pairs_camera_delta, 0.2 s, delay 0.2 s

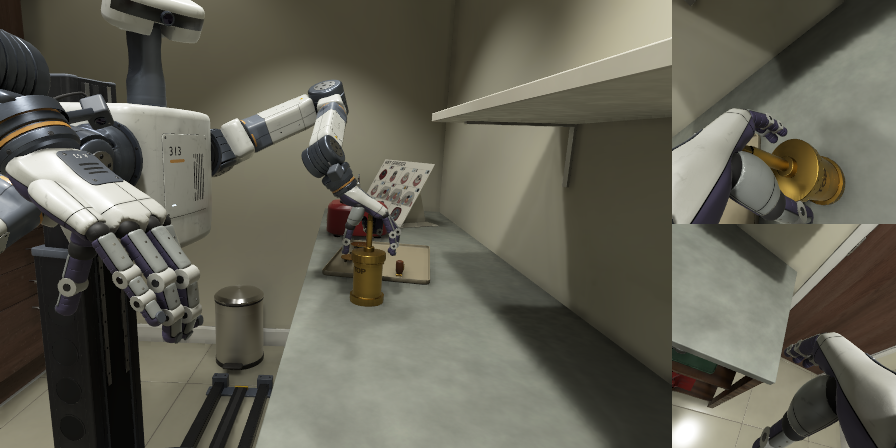R -179 73 366, -3 98 19, 98 7 -19, 96, tips 15 -12 123, 21 106 124, 4 106 125, -13 107 122, -28 104 102. L 72 54 932, -3 98 18, -100 -2 -8, 87, tips 15 4 124, 24 -98 125, 6 -97 125, -10 -40 66, -21 -39 59. Base. Camera 1147, 3 -98 -19

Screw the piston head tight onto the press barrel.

R: position x=+0 y=+0 z=+0 | L: position x=+0 y=+1 z=-1 rotation rx=+2.1 ry=-49.6 rz=-9.7 grip=-12 thumb thumb_x=+0 thumb_y=-5 thumb_z=+0 index index_x=+0 index_y=+6 index_z=+0 middle middle_x=+0 middle_y=+7 middle_z=+0 ring ring_x=+0 ring_y=+0 ring_z=+0 little little_x=+0 little_y=+0 little_z=+0 | base forward=+0 left=+0 turn_left=+0.0
